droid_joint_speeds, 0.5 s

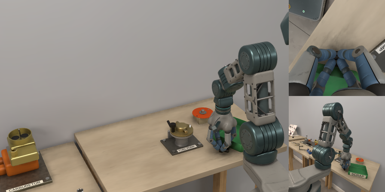R joints 31 -5 5 137 0 38 1, 449 -202 35, 0 0 -100, 89 -46 0, 10, tips 0 -15 157, 15 0 157, 0 13 157, -17 0 158. Torso joints 590. Base. Camera -461 1125 1142, 62 -62 -48, -72 -69 -4

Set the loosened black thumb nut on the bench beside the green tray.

[-0.08, -0.01, -0.03, 0.01, 0.00, 0.02, 0.09, 0.92, 0.000, 0.000, 0.000, 0.000, 0.000, 0.000, 0.000, 0.004, 0.001, 0.002, 0.000, -0.001, 0.000, 0.000, 0.000, 0.000]
